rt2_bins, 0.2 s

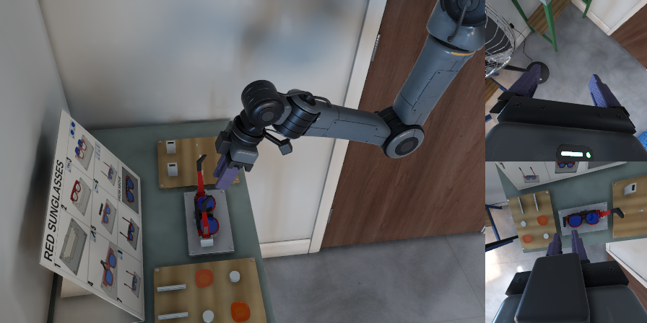R 400 -535 1050, 27 -24 -93, -69 -72 -2, 22. L 476 46 1040, -10 -51 -85, -97 25 -3, 94. Base. Camera 951 -109 1811, -58 -40 -71, -60 80 4

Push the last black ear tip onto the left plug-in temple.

0 107 144 129 127 123 129 101 128 128 128 128 128 128 0 128 128 128
